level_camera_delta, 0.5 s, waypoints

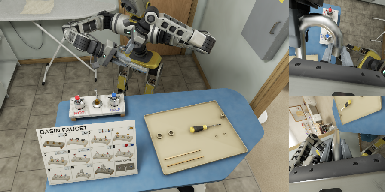R -55 631 734, 87 49 3, -49 87 -2, 25. L -52 631 830, -50 87 -3, -5 0 100, 24. Base. Camera 1040, 4 76 64, 100 -5 0

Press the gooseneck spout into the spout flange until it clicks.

R500500500500499501490 L502497500500500500526 B500500500
